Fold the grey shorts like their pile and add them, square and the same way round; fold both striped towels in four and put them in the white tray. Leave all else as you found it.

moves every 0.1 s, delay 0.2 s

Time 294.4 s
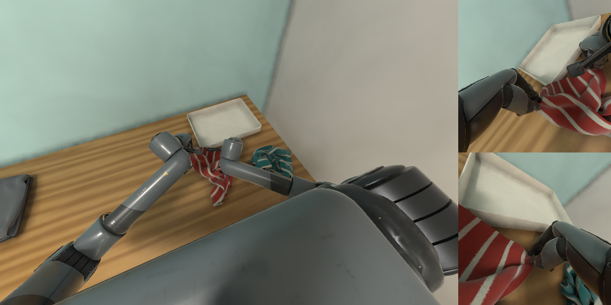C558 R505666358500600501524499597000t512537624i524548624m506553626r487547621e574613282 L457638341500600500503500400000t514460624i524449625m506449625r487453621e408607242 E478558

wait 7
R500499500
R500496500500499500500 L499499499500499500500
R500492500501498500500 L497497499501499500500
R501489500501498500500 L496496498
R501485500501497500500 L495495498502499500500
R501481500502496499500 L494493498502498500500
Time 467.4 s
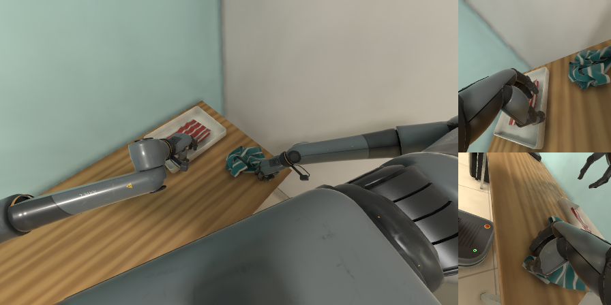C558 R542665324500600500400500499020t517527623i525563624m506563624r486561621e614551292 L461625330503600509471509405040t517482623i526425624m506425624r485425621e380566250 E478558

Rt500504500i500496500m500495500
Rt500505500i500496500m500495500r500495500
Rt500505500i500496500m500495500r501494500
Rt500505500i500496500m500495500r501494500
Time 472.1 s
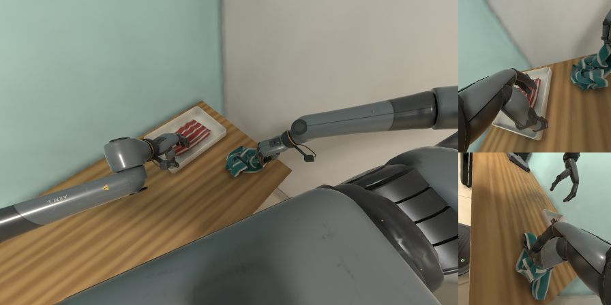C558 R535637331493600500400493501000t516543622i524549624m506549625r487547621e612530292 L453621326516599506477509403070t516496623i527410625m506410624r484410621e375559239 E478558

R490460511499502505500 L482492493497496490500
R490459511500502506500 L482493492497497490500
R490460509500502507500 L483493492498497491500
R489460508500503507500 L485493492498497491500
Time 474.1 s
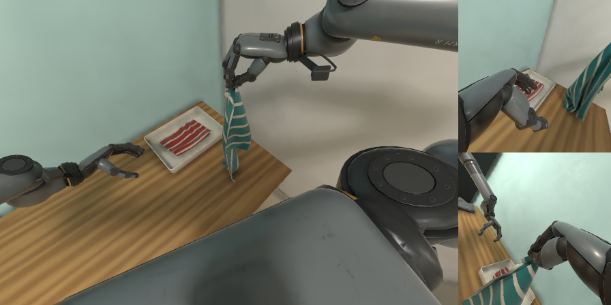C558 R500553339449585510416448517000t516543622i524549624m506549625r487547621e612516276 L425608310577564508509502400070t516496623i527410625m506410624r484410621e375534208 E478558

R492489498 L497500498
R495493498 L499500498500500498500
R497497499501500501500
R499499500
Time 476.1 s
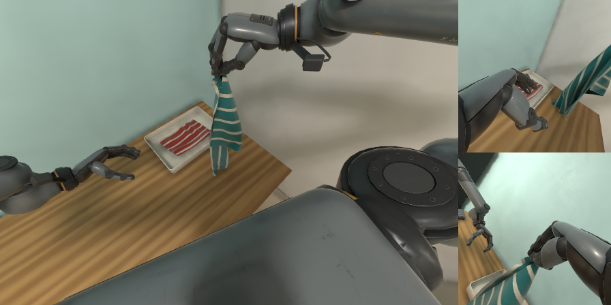C558 R494545337444582513420442519000t516543622i524549624m506549625r487547621e612516277 L423607309581557510512500401070t516496623i527410625m506410624r484410621e375534206 E478558

hold
hold
hold
hold
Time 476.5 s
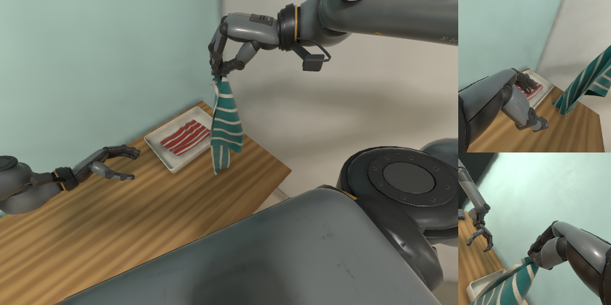C558 R494545337444582513420442519000t516543622i524549624m506549625r487547621e612516277 L423607309581557510512500401070t516496623i527410625m506410624r484410621e375534206 E478558

hold
hold
hold
hold
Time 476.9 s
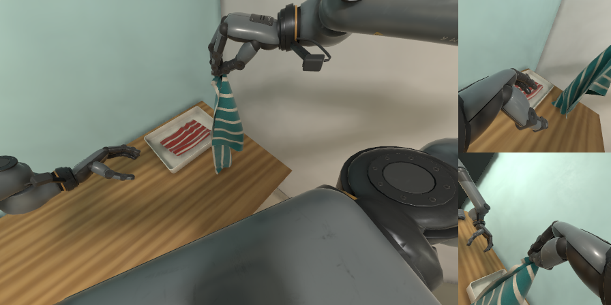C558 R494545337444582513420442519000t516543622i524549624m506549625r487547621e612516277 L423607309581557510512500401070t516496623i527410625m506410624r484410621e375534206 E478558

hold
hold
hold
hold
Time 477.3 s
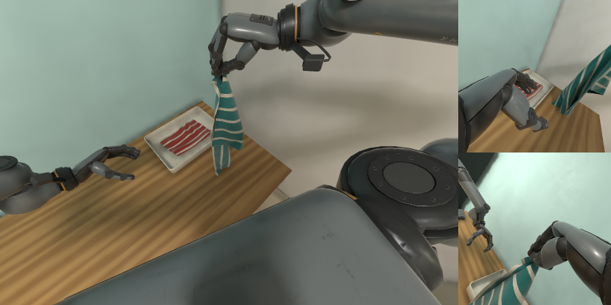C558 R494545337444582513420442519000t516543622i524549624m506549625r487547621e612516277 L423607309581557510512500401070t516496623i527410625m506410624r484410621e375534206 E478558

hold
hold
hold
hold
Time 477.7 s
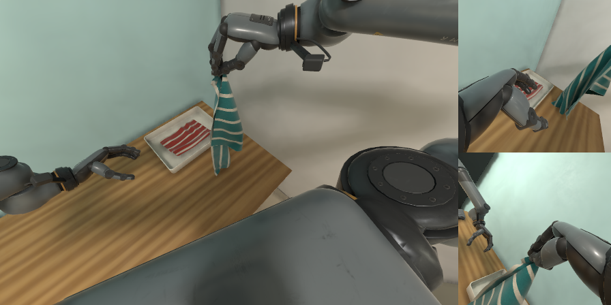C558 R494545337444582513420442519000t516543622i524549624m506549625r487547621e612516277 L423607309581557510512500401070t516496623i527410625m506410624r484410621e375534206 E478558

hold
hold
hold
L504504500500498500500t500493500i499506500m500506500r500505500e500505497
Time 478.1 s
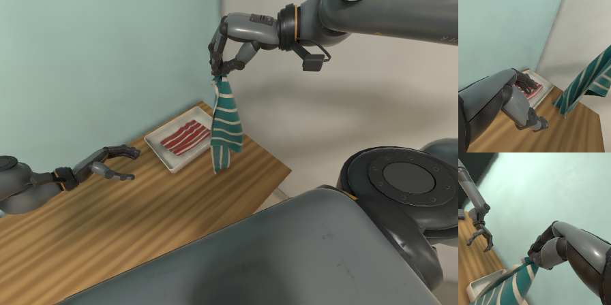C558 R494545337444582513420442519000t516543622i524549624m506549625r487547621e612516277 L423607309581557510512500401070t516496623i527410625m506410624r484410621e375534206 E478558

L510508501500497499500t500488500i499512500m500511500r501511500e499509498
L518515501500495499500t500488500i499512500m500512500r501512500e498513500
L524521502500492499500t501490500i500505500m500502500r501506500e497516504
L528525503501491498500t500501500i500501500m500501500r500501500
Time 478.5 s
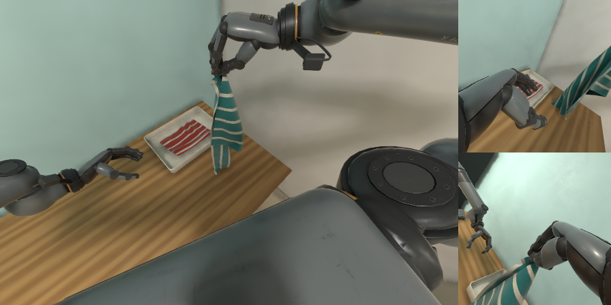C558 R494545337444582513420442519000t516543622i524549624m506549625r487547621e612516277 L426610309581557512515500401055t516489624i527418625m506418625r484417621e375536206 E478558

L531525504501491498500t501500500i500502500m500501500r500502500
L533525503501491499500t501486498i499510499m500507499
L532526503501490499500t500499500i500502500m500502500
L532527502500490499500t500491499i500504500m500503500e499524530
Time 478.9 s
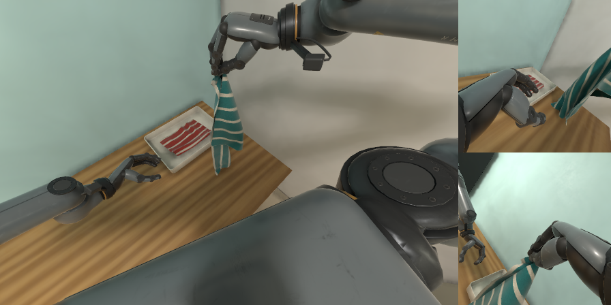C558 R494545337444582513420442519000t516543622i524549624m506549625r487547621e612516277 L438620311581554523528500404047t517485624i526422625m506421625r485421621e373544211 E478558

L532526502500491499500t499507501i500495501m500499501
L532525504500493499500i500497500
L532526504500493499500m500499500
L532525504501493499500
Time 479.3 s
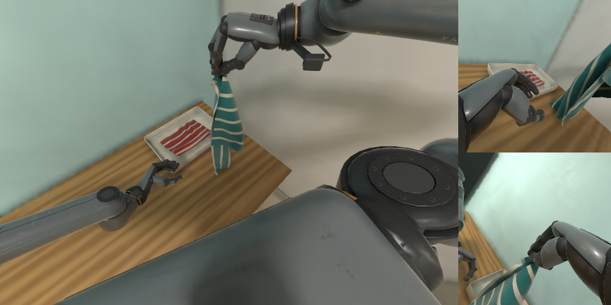C558 R494545337444582513420442519000t516543622i524549624m506549625r487547621e612516277 L454633313577552536542500409041t517481624i526424625m506424625r485423621e373558227 E478558

L532525505501493499500
L530523505501494499500
L527520504500495500500
L520515503500496500500
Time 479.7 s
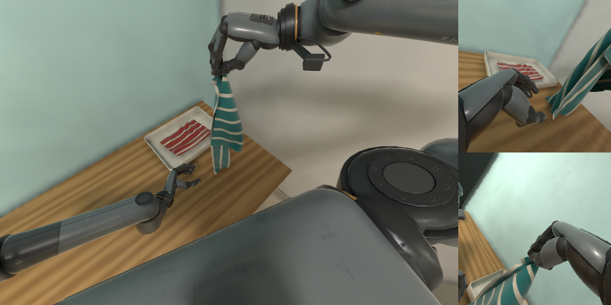C558 R494545337444582513420442519000t516543622i524549624m506549625r487547621e612516277 L468644316574550544551500414044t516484624i526423624m506423625r485423621e380576235 E478558

L514510502500497500500
L507504501
hold
hold
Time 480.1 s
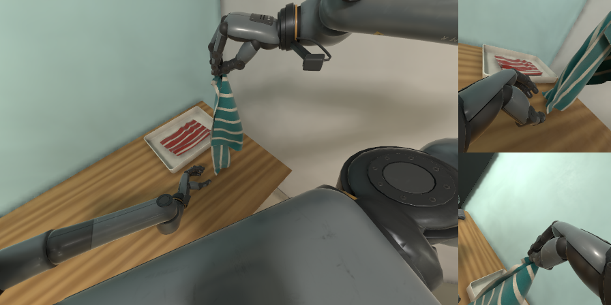C558 R494545337444582513420442519000t516543622i524549624m506549625r487547621e612516277 L475649317572550547555500416044t516484624i526423624m506423625r485423621e384584238 E478558

hold
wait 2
L503502501t500498500i500501500m500501500r500501500
L507503503t500494500i500505500m500505500r500505500
L511504506
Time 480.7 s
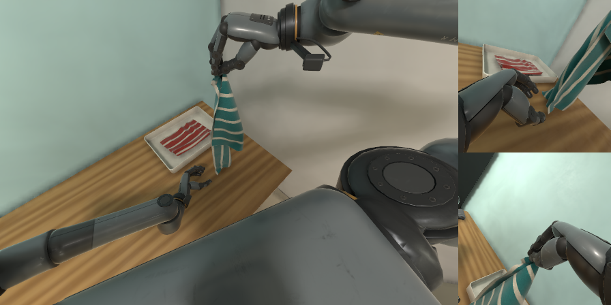C558 R494545337444582513420442519000t516543622i524549624m506549625r487547621e612516277 L475649317572550547555500416044t516484624i526423624m506423625r485423621e385585238 E478558

L514504507i500504500m500505500r500505500
L514505508t501495499i500502500m500501500
L514504509t501486497i499507499m500504499r500501500
L514503509t500497499i500501500m500501500
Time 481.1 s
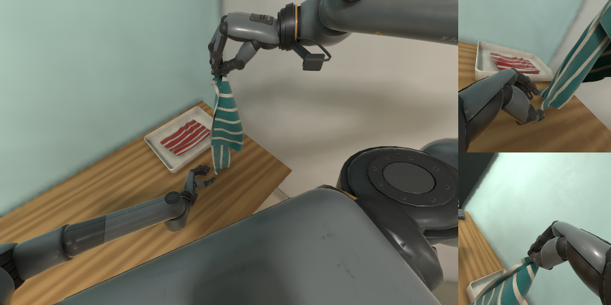C558 R494545337444582513420442519000t516543622i524549624m506549625r487547621e612516277 L481651320572550547554500416033t517478624i526428624m506428625r485429621e389589242 E478558

L514503508t500503500
L511502507
L508501506t500505501m500499500
L504500504
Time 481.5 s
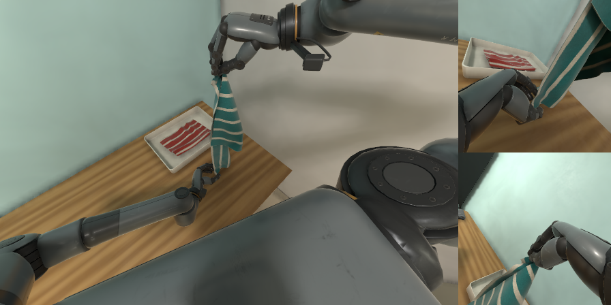C558 R494545337444582513420442519000t516543622i524549624m506549625r487547621e612516277 L486653324572550547554500416029t517475623i526430624m506430624r485429621e393592246 E478558

hold
hold
hold
hold
hold
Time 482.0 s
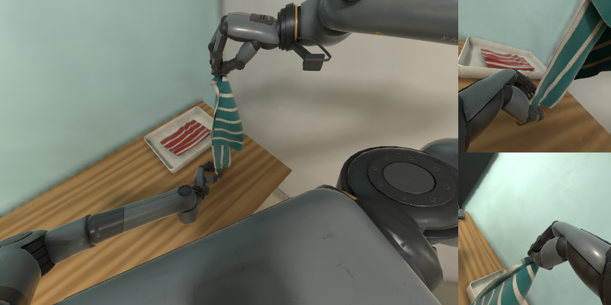C558 R494545337444582513420442519000t516543622i524549624m506549625r487547621e612516277 L487653325572550547555500416032t517477623i526429624m506429624r485429621e394593247 E478558

Lt500495500i500504500m500505500r500505500
hold
Li500504500r500505500
Lt500496500i500504500m500505500r500505500
Lt500497500i500504500m500505500r500505500
Lt500497500i500504500m500505500r500505500
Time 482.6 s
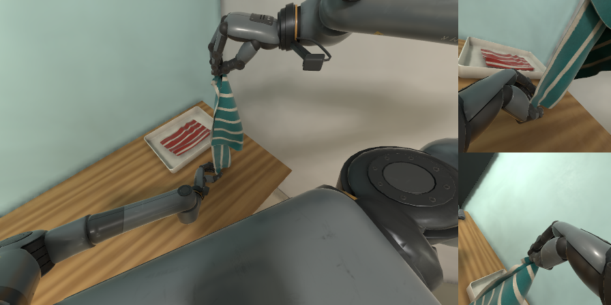C558 R494545337444582513420442519000t516543622i524549624m506549625r487547621e612516277 L487653325572550547555500416023t517473623i525433624m506434624r486434621e394592247 E478558

Lt500496500i500504500m500505500r500506500
Lt500496500i500504500m500505500r500505500
Lt500496500i500504500m500505500r500506500
Lt500496500i500504500m500505500r501506500
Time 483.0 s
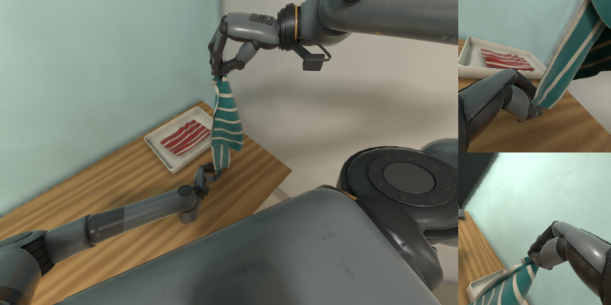C558 R494545337444582513420442519000t516543622i524549624m506549625r487547621e612516277 L487653325572550547555500416013t517469623i525438624m506440625r486440621e394592247 E478558

Lt500496500i500504500m500505500r501506500
Lt500496500i500505500m500505500r501506500
Lt500496500i500505500m500505500r501506500
Lt500496500i500505500m500505500
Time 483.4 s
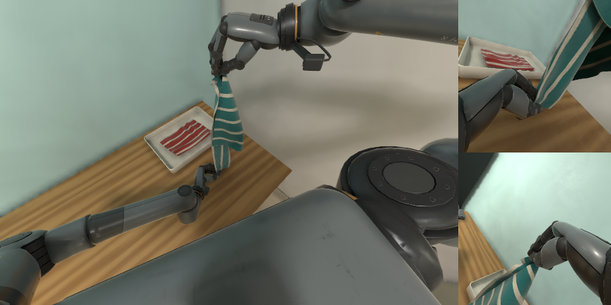C558 R494545337444582513420442519000t516543622i524549624m506549625r487547621e612516277 L487653325572550547555500416002t517464623i524443625m506447625r487448621e394592247 E478558

Lt500495500i499506500m500505500
Lt500493499i499506499
Lt500495499i500504499m500503499
Lt502479493i499512496m500508496
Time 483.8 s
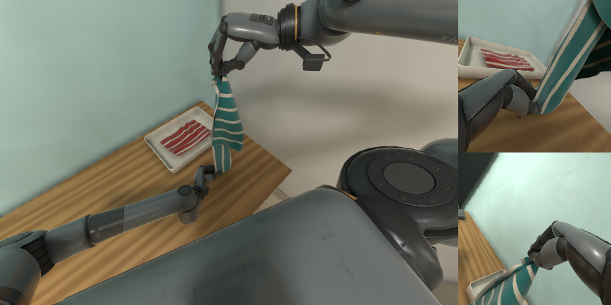C558 R494545337444582513420442519000t516543622i524549624m506549625r487547621e612516277 L487653325572550547555500416000t517464625i524446626m506449626r487452621e394592247 E478558

Lt504465484i498519491m500513493
Lt507456476i498526487m500516491
hold
hold
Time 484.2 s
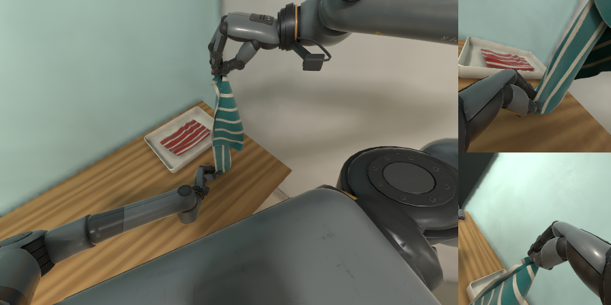C558 R494545337444582513420442519000t516543622i524549624m506549625r487547621e612516277 L487653325572550547555500416000t517463625i524449625m506449626r487452621e394592247 E478558

Lt507457476m500517490
hold
hold
hold
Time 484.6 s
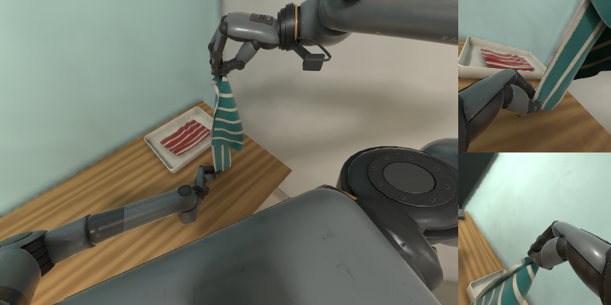C558 R494545337444582513420442519000t516543622i524549624m506549625r487547621e612516277 L487653325572550547555500416000t517462624i524448625m506448627r487452621e394593247 E478558

hold
hold
hold
hold
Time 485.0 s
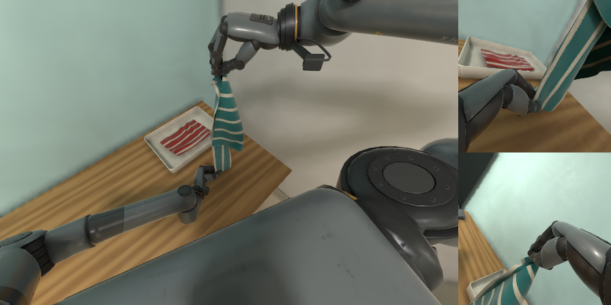C558 R494545337444582513420442519000t516543622i524549624m506549625r487547621e612516277 L487653325572550547555500416000t517462624i524448625m506448627r487452621e394593247 E478558

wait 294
B500500503
B499500512
B497500524
R499499499 L499500499 B495500536
B494500545
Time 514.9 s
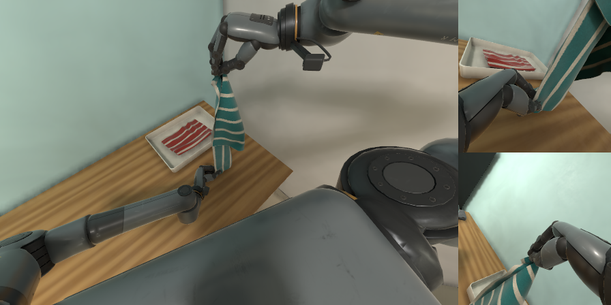C558 R494545337444582513421442519000t516543622i524549624m506549625r487547621e611516277 L487653325572551547555500416000t517462624i524448625m506448627r487452621e394592246 E478558

B493500554
R499500500 B492500562
R499500500 L499500500 B491499569
B491499573
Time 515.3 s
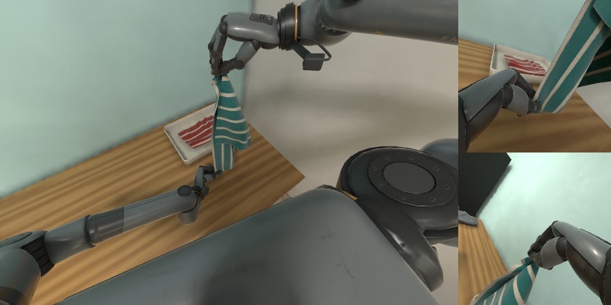C558 R494545337444582513420442519000t516543622i524549624m506549625r487547621e612516277 L487653325572551547555500416000t517462624i524448625m506448627r487452621e394592247 E478558

B490499576
B490499578
B490499578
B490499575
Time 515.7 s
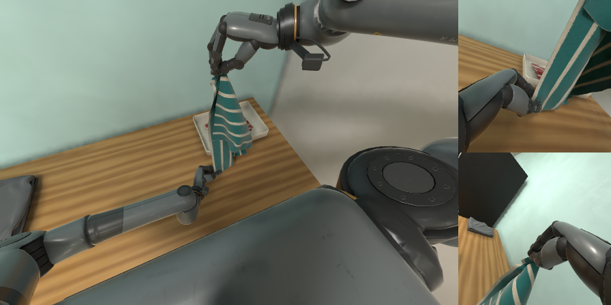C558 R493545337444582513420442519000t516543622i524549624m506549625r487547621e613516274 L487653325572551547555500416000t517461624i524447626m506448627r487452621e394592250 E478558

B491499572
B492499566
B492499559
B493499550
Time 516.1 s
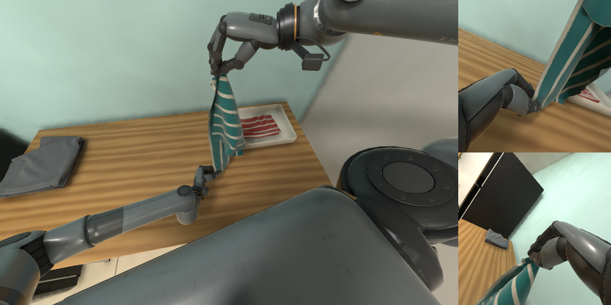C558 R493545337444582513420442519000t516543622i524549624m506549625r487547621e612516277 L487653325572550547554500416000t517461624i524447626m506447627r487452621e394592247 E478558

B495500541
L501500500 B496500531
R501500501 B497500520
R502500501 L501500500 B499500509
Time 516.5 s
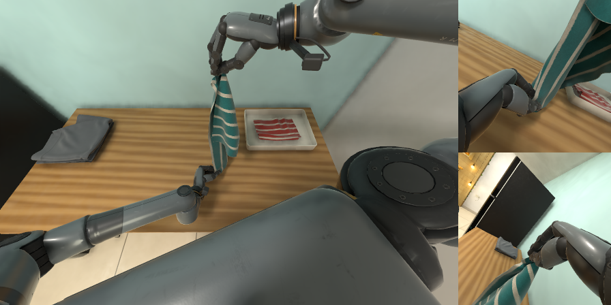C558 R493545337444582513420442519000t516543622i524549624m506549625r487547621e612516277 L487653325572550547554500416000t517461624i524447626m506447627r487452621e394592247 E478558

L502499500
hold
L500500501
hold
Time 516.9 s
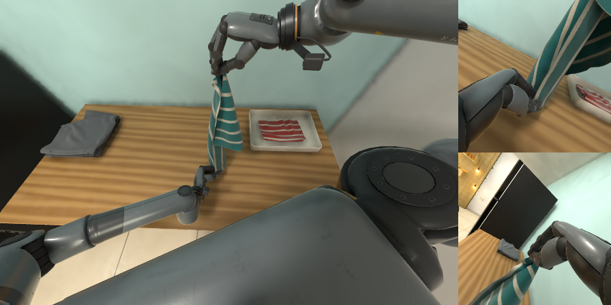C558 R494545337444582513420442519000t516543622i524549624m506549625r487547621e612516277 L488653325572550547554500416000t516461624i524447626m506447627r487452621e394593247 E478558

hold
hold
hold
hold
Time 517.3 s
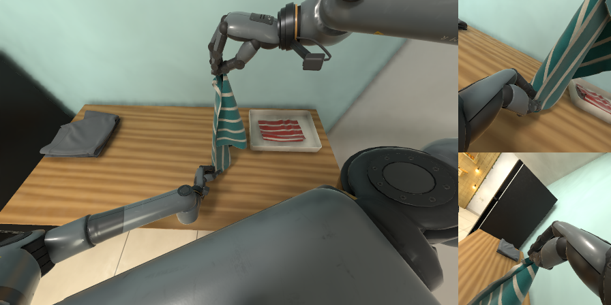C558 R494545337444582513420442519000t516543622i524549624m506549625r487547621e612516277 L487653325572550547554500416000t516461624i524447626m506447627r487452621e394593247 E478558

hold
hold
hold
hold
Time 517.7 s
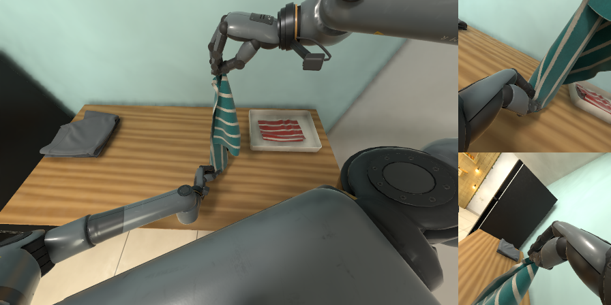C558 R494545337444582513420442519000t516543622i524549624m506549625r487547621e612516277 L487653325572550547554500416000t516461624i524447626m506447627r487452621e394593247 E478558

hold
hold
hold
hold
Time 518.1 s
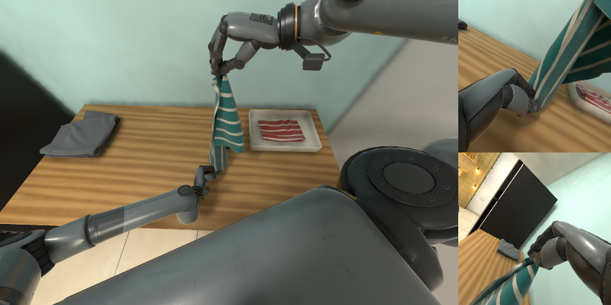C558 R494545337444582513420442519000t516543622i524549624m506549625r487547621e612516277 L487653325572551547554500416000t517461624i524447626m506447627r487452621e394593247 E478558

hold
hold
hold
hold
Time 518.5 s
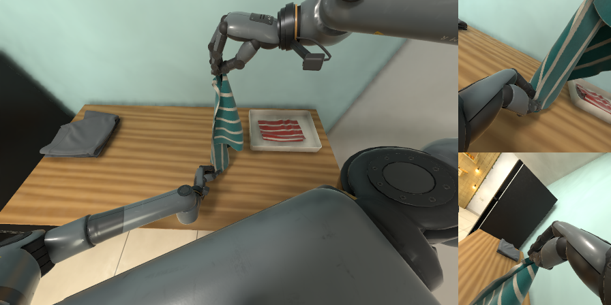C558 R494545337444582513420442519000t516543622i524549624m506549625r487547621e612516277 L487653325572550547554500416000t517461624i524447626m506447627r487452621e394593247 E478558

hold
hold
hold
hold
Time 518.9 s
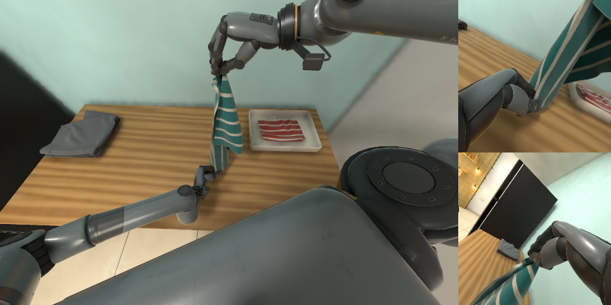C558 R494545337444582513420442519000t516543622i524549624m506549625r487547621e612516277 L487653325572551547554500416000t517461624i524447626m506447627r487452621e394593247 E478558

hold
hold
hold
hold
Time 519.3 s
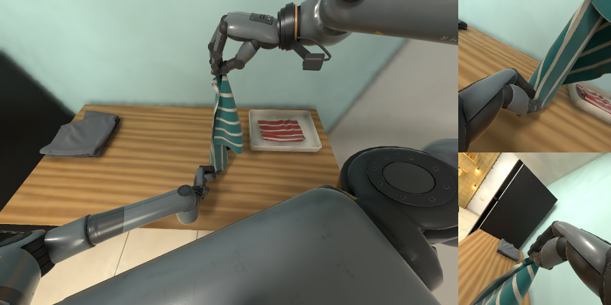C558 R494545337444582513420442519000t516543622i524549624m506549625r487547621e612516277 L487653325572550547554500416000t517461624i524447626m506447627r487452621e394593247 E478558

R501500500 L498499500
R502500501 L496498500500501500500
R504499503500500499500 L493496500
R506499504 L489495501500502500500
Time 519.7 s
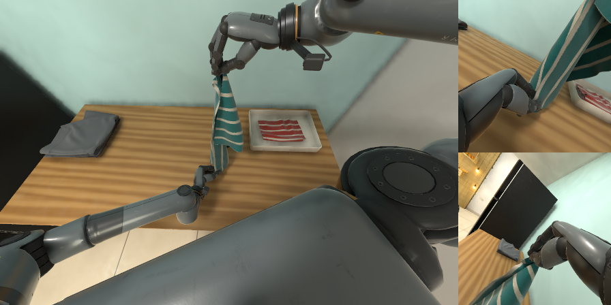C558 R494545337444582513420442519000t516543622i524549624m506549625r487547621e612516277 L486652325573551547554500416000t517461624i524447626m506447627r487452621e393592247 E478558

R508500505500500499500 L484493501500503500500
R510500506 L482492501500504500500
R511499507499500498500 L479490502500504500500
R511499508 L476488502500504499500
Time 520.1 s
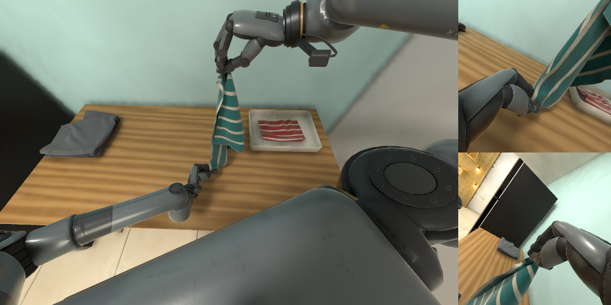C558 R497545339445582513420443519000t516543622i524549624m506549625r487547621e612516276 L481650325574551544551500414000t517461624i524447626m506447627r487452621e390588246 E478558

R511500508500500498500 L474487503500504499500
R512500508500500497500 L473486503500505500500
R512500508 L472485503500505500500
R511500508499500498500 L471485504500505500500
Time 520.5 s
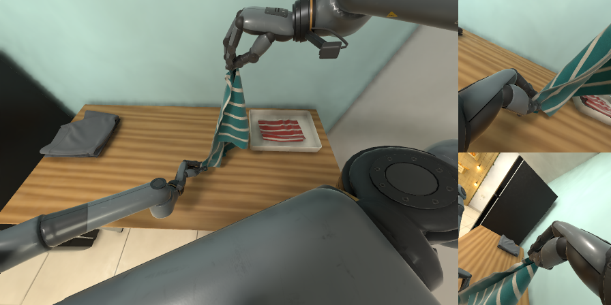C558 R502545342447584512418446519000t516543622i524549624m506549625r487547621e612516275 L471645326577550539546500411000t517461624i524447626m506447627r487452621e383579243 E478558

R511501508499500497500 L472484506501506501500
R511502508 L472483508502507503500e491473496
R511505508500500498500 L471482512502507504500e493471501
R511506508500500498500 L471482515502507503500e495473502
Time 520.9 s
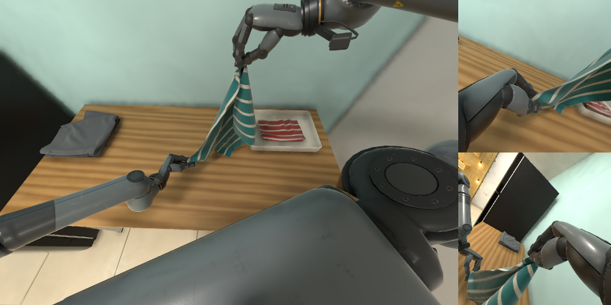C558 R508545346450586512416449520000t516543622i524549624m506549625r487547621e612516275 L458638328579551533538501407000t517461624i524447626m506447627r487452621e377567239 E478558

R510508508499500498500 L471482518501506503500e496476501
R508510508499500498500 L472481519501506504500e498482501
R506511507500500497500 L472480520502506504500e498489497
R504511506500500497500 L473481521502506504500
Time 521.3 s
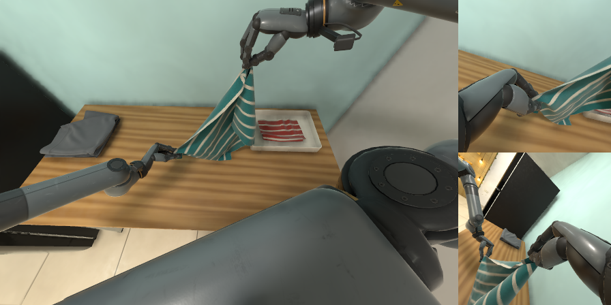C558 R512548350453587511415451520000t516543622i524549624m506549625r487547621e612516275 L446630335580555526528505404000t517461624i524447626m506447627r487452621e374556239 E478558

R502511505 L474480521503506506500
R501512505500500498500 L475479522505506509500
R501513506499500498500 L476478524506506511500
R501515505499500498500 L476478525507506511500
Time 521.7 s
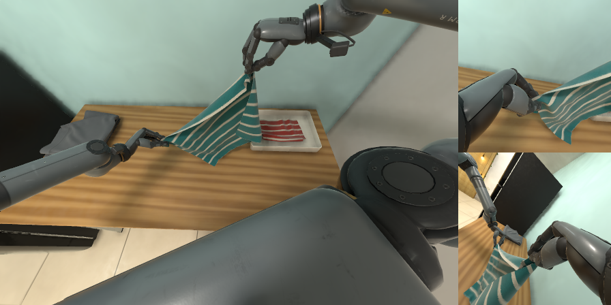C558 R514554353456589511413455520000t516543622i524549624m506549625r487547621e612517278 L432620345576562521516513402000t517461624i524447626m506447627r487452621e374551239 E478558

R500516505500500498500 L477479527507506511500
R500517504500500498500 L478479527506506511500
R500518504500500498500 L479477528506505512500
R500517504500500498500 L482479527506505512500
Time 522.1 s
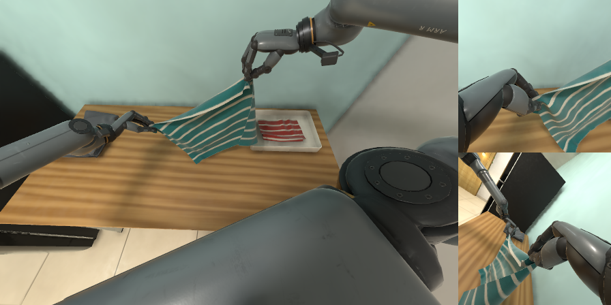C558 R514560355458590510412457521000t516543622i524549624m506549625r487547621e611517280 L423612356568570521505524403000t517461624i524447626m506447627r487452621e374552241 E478558

R500516504500500498500 L484479526507504511500
R498517504499500498500 L485481525508502511500
R496517504499500498500 L486481525508501512500
R495517504500500498500 L486481525508501512500
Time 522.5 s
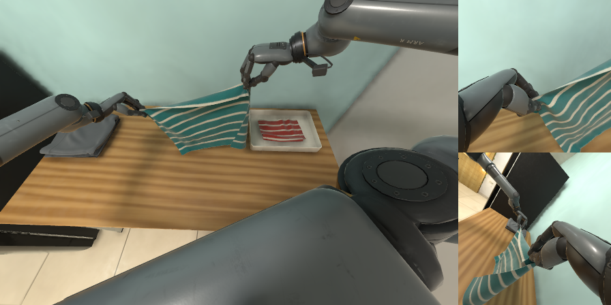C558 R514568357461592509411460521000t516544622i524549624m506549625r487547621e611518284 L415603368556579524494533406000t517461624i524447626m506447627r487452621e376552247 E478558

R493516504500500498500 L488481525509501511500
R491516504500500498500 L489482525509500510500e507496516
R491516504 L490483523508500510500
R491515504500500499500 L492486521507501510500
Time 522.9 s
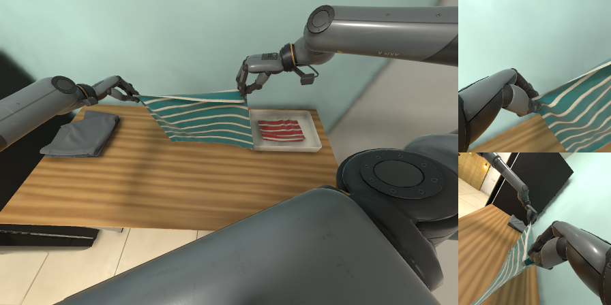C558 R511576359464593508410463521000t516544622i524549624m506549625r487547621e610520289 L409595379543584534485544411000t517461624i524447626m506447627r487452621e379551254 E478558

R490513503500500498500 L493487520507501509500
R491511503 L494488518506500508500
R493510502 L496490514505500507500
R494508501500500499500 L497492511504500505500
